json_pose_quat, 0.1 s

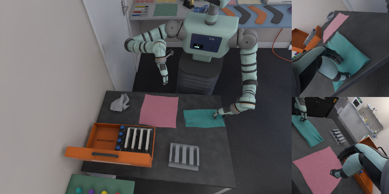R 424 -181 223, 0 0 -100, 89 47 0, 36, tips 13 15 104, 18 63 105, 4 64 105. L 455 202 16, 1 -2 -100, -32 95 -3, 36, tips 13 -15 104, 18 -64 105, 3 -64 105. Base. Camera 1101 16 1010, -53 -27 -80, -35 93 -8
{"right": {"position": [0.424, -0.181, 0.223], "rotation": [0.002, -0.517, -0.856, 0.002], "gripper": 0.036, "thumb": [0.013, 0.015, 0.104], "index": [0.018, 0.063, 0.105], "middle": [0.004, 0.064, 0.105]}, "left": {"position": [0.455, 0.202, 0.016], "rotation": [0.004, -0.162, 0.987, -0.013], "gripper": 0.036, "thumb": [0.013, -0.015, 0.104], "index": [0.018, -0.064, 0.105], "middle": [0.003, -0.064, 0.105]}, "base": [0.000, 0.000, 0.000]}

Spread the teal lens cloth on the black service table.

{"right": {"rotation": [0.001, -0.517, -0.856, 0.002]}, "left": {"position": [0.456, 0.202, 0.015], "index": [0.018, -0.063, 0.105]}}
